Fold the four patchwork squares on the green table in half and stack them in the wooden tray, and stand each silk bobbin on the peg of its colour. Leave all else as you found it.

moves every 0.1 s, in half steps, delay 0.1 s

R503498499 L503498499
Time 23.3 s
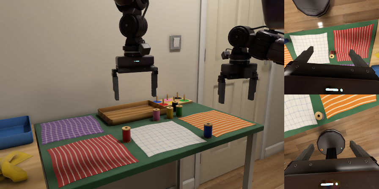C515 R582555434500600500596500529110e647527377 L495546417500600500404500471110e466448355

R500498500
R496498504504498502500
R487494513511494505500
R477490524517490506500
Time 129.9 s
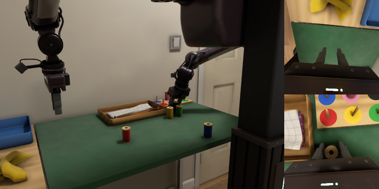C515 R541592539478590537587500550040e628499519 L430556419495600509450490586032e465466349

R503500499500500500496
hold
R503498499500500500496
hold
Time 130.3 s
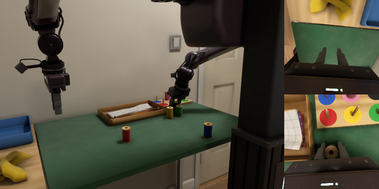C515 R541592539479590537587500550033e628499519 L430556419495599509450490586032e465466349

R503498499501500503496
hold
R503500499500500500500
hold
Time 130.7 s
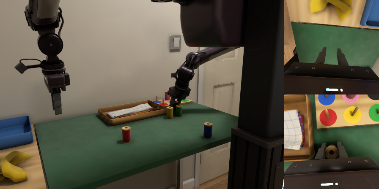C515 R541592539478590537587501550033e629499519 L430556419495599509450490586032e465466349

hold
hold
R502476501
R502452501
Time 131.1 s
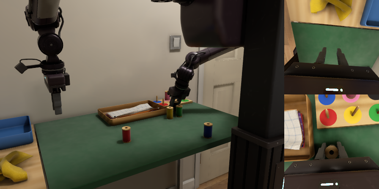C515 R541592539478590537587500550032e629499519 L430556419495600509450490586032e465466349

R505434507
R509428518e509472513
R522436538
R533452555500502500500
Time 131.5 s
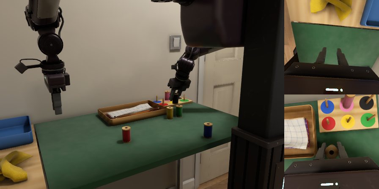C515 R542577542478590537587501550032e632493521 L430556419495599509450490586032e465466349

R540466567
R539476573
R533486577
R526492578
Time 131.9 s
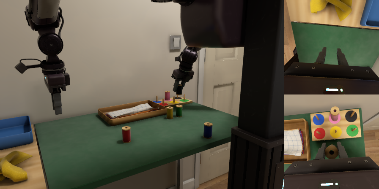C515 R550571557478590537587500549032e638489522 L431556419495599509450490586032e465466349

R518496580
R513498582502500501500e482490509
R508498582e474488512
R506500581
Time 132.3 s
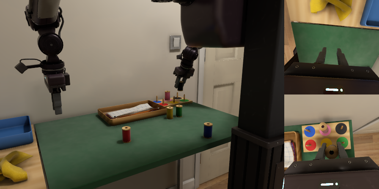C515 R553570575478590538587500549032e635486523 L430556419495599509450490586032e465466349

R502506581
R500514576
R499520555
R499520533
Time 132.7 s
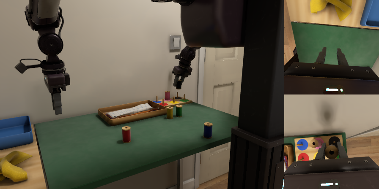C515 R553573592478590537587500549032e626487525 L430556419495600509450490586032e465466349

R500512513
hold
hold
hold
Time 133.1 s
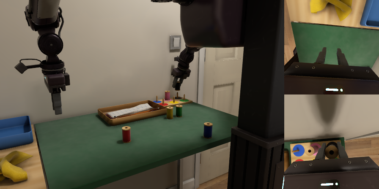C515 R552575595478590538587500549032e624488525 L430556419495599509450490586032e465466349

R503500499
R503504499500498500500
R501508498
R501510498
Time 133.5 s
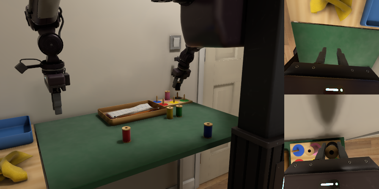C515 R552576596478590538587500550032e623488525 L430556419495600509450490586032e465466349

R504510497
R504510497
R503510499
R503510499
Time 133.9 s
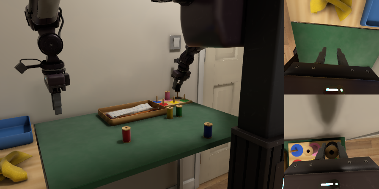C515 R552578595478590538587500550032e623490525 L430556419495599509450490586032e465466349

R504510497
R501510498
R501508498
R503508499
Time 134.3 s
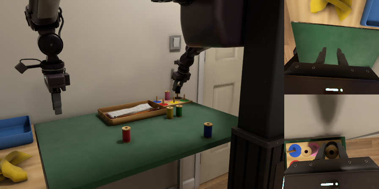C515 R552581595478590538587500550032e622491524 L430556419495599509450490586032e465466349

R503510499
R503510499
R504510497
R504510497
